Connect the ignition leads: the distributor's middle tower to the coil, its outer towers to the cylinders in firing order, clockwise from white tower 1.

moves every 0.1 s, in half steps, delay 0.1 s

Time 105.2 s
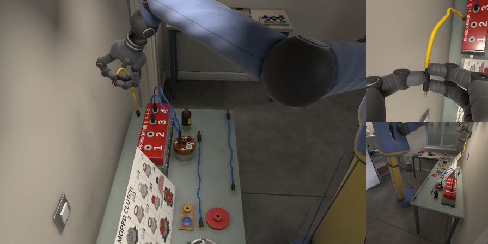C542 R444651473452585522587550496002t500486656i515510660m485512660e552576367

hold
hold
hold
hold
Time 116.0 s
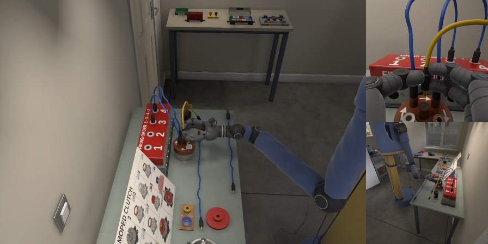C542 R499763528400502506506501600005t500485657i515511661m485514662e643763431

Rt500522486m500477486
hold
hold
hold
R511506499506500500500
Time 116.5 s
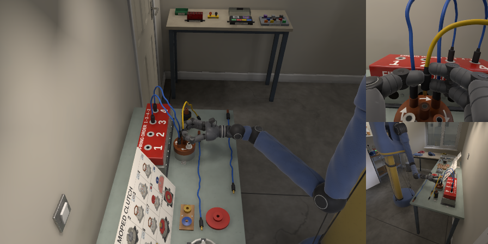C542 R499763528400502506506501600005t500485658i515511662m485514662e643763431

R518512501511500499500
R514512502507500498500
R506508502
hold
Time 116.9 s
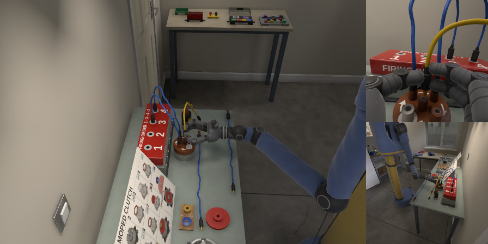C542 R501765528400503506506496600006t500485658i515511662m485514662e646763432

hold
hold
hold
hold
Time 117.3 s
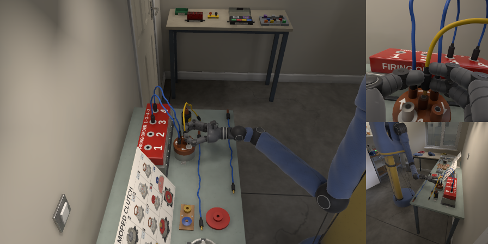C542 R501766528400503506506496600006t500484658i515511662m485514662e646763432

R504496499
hold
hold
hold
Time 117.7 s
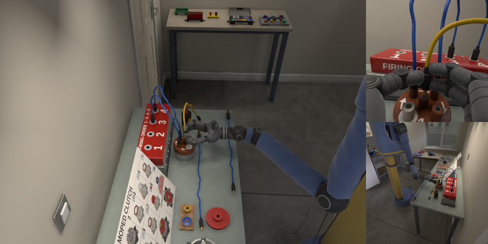C542 R501766528400503506506496600006t500484658i515511662m485514662e646763431

R502500501498500501500
R500502500497500503500
R500500500497500503500
R502498501
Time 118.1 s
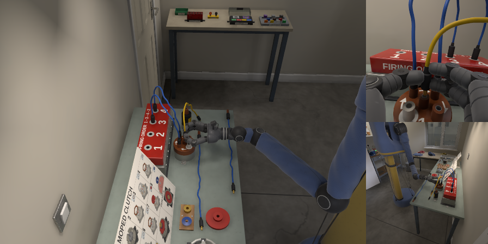C542 R500767528400502506506498600006t500484658i515511662m485514662e646763431

R502500501
R502502501
R504504501
R504506501
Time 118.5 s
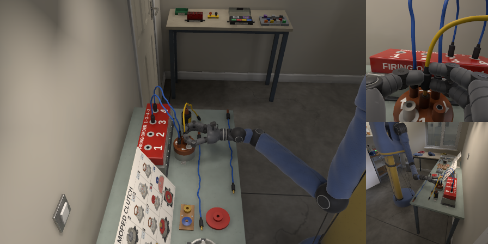C542 R500767528400501506506498600006t500484658i515511662m485514662e646763432

R502508499
R502508499
hold
hold
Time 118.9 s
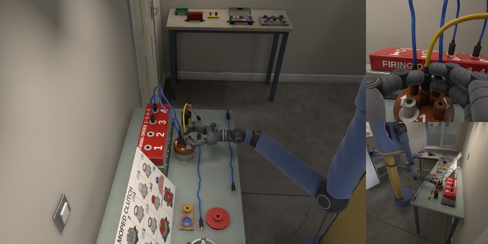C542 R500769528400501506506498600006t500484658i515511662m485514662e646763432

hold
hold
R504506501
R504514501
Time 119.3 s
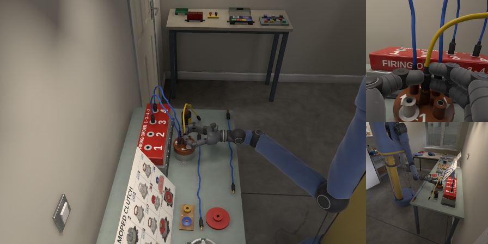C542 R500770528400501506506498600006t500484658i515511662m485514662e646763432

R504516501
R504520501
R504522501e494500500
R504526499
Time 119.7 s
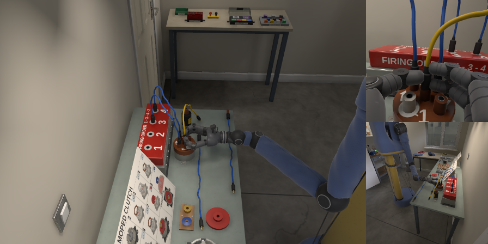C542 R500772528400501506506498600006t500484658i515511662m485514662e645763432

R504526499
hold
hold
hold
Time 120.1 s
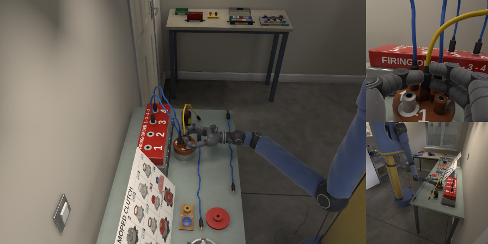C542 R500772528400501506506498600006t500484658i515511662m485514662e645763433

R504516499
R504508499
R504498499
R504492499
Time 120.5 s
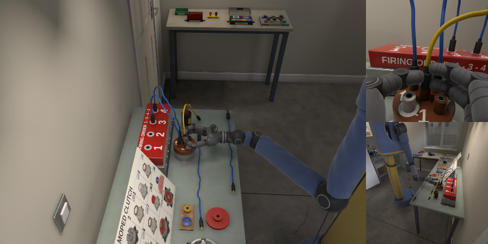C542 R500772528400502506506498600006t500484658i515511662m485514662e645763432

R504490499
hold
hold
R504494499t500520486i500481487m500479487
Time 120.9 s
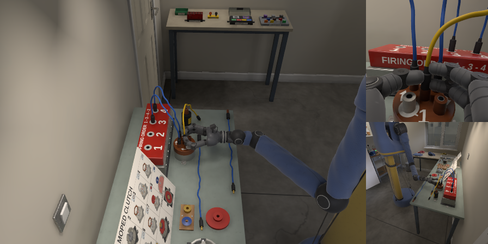C542 R500772528400502506506498600006t500484658i515511662m485514662e646763432

R506496500t500513493i500489492m500487492
R519492499t500495500i500507497m500505497
R537486500t500490502i500512498m500510498
R559484503501498498500t500489501i500514498m500510498
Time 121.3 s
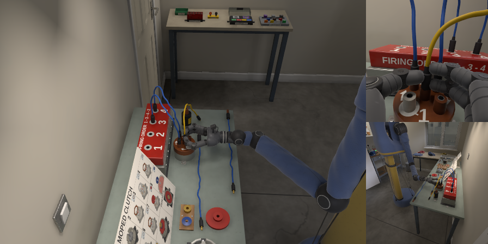C542 R502771528400501506506498600009t500483658i515513660m485516660e649763431

R566490509501492496500t500493500i500509500e534506521
R552492539503484488500m500503500e513512574
R531494568504476478500t500500499e510516639
R526496590505476474500e518512671
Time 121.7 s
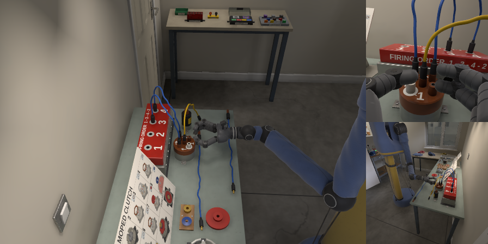C542 R514769533400508499498496600028t500474659i515524660m485525660e655766446

R537504601510488472500e526502650
R549510604512500470500e527496615
R555514602516508473500e528494588
R552520601517512474500e525492569
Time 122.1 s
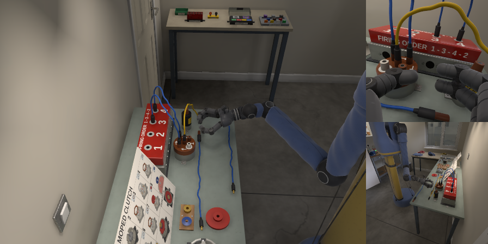C542 R523771555405529494491491599028t500474658i515524660m485525660e662765471

R541534600517514474500e517492552
R530544597519518476500e505494535
R514548580517520482500e492500506
R497544559516520486500e481504487
